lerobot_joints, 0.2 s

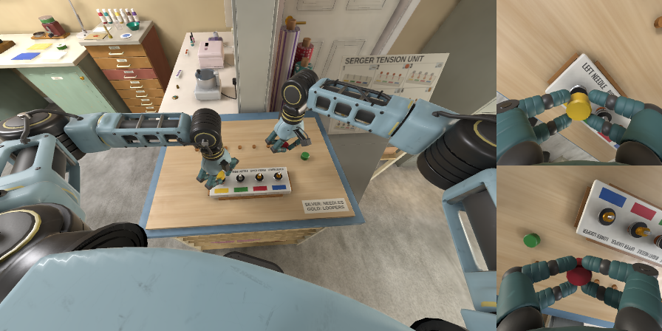R joints 92 11 -97 75 93 -84 -66, 505 -2 113, 0 0 -100, -64 77 0, 5, tips 19 -10 107, 19 11 107, -19 10 107, -19 -10 108. L joints 73 59 -86 130 -104 87 46, 360 181 76, 1 0 -100, 91 -42 1, 20, tips 19 18 109, 19 -18 109, -19 -18 109, -19 18 108. Torso joints 724. Base. Head 15 57. Camera 122 20 561, 53 14 -84, 26 -96 0
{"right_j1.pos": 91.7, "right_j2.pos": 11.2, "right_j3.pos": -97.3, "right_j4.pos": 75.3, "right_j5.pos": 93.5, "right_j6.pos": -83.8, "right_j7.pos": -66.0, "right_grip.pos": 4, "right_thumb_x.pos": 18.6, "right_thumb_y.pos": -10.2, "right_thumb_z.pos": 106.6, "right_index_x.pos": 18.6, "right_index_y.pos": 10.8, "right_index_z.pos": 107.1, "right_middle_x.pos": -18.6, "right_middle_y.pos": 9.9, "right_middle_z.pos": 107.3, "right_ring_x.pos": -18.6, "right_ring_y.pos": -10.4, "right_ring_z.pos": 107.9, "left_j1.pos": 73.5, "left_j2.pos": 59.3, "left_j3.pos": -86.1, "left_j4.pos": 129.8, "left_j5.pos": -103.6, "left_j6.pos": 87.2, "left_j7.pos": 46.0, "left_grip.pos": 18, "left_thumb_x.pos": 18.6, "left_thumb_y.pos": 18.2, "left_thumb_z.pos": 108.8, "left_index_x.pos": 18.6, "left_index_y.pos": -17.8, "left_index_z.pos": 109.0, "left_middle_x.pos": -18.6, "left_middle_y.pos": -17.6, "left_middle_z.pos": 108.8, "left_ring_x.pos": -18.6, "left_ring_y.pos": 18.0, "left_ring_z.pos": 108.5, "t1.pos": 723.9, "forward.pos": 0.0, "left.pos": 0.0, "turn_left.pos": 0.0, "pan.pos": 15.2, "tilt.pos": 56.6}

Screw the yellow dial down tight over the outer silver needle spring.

{"right_j1.pos": 91.7, "right_j2.pos": 11.2, "right_j3.pos": -97.3, "right_j4.pos": 75.3, "right_j5.pos": 93.5, "right_j6.pos": -83.8, "right_j7.pos": -66.0, "right_grip.pos": 0, "right_thumb_x.pos": 18.6, "right_thumb_y.pos": -3.7, "right_thumb_z.pos": 101.7, "right_index_x.pos": 18.6, "right_index_y.pos": -1.1, "right_index_z.pos": 97.3, "right_middle_x.pos": -18.6, "right_middle_y.pos": -2.5, "right_middle_z.pos": 97.4, "right_ring_x.pos": -18.6, "right_ring_y.pos": 2.6, "right_ring_z.pos": 97.5, "left_j1.pos": 71.3, "left_j2.pos": 58.9, "left_j3.pos": -83.7, "left_j4.pos": 129.8, "left_j5.pos": -104.2, "left_j6.pos": 88.6, "left_j7.pos": 80.0, "left_grip.pos": 18, "left_thumb_x.pos": 18.6, "left_thumb_y.pos": 17.7, "left_thumb_z.pos": 108.2, "left_index_x.pos": 18.6, "left_index_y.pos": -18.0, "left_index_z.pos": 109.1, "left_middle_x.pos": -18.6, "left_middle_y.pos": -17.3, "left_middle_z.pos": 108.4, "left_ring_x.pos": -18.6, "left_ring_y.pos": 17.7, "left_ring_z.pos": 108.6, "t1.pos": 723.9, "forward.pos": 0.0, "left.pos": -0.1, "turn_left.pos": 0.0, "pan.pos": 15.2, "tilt.pos": 56.6}
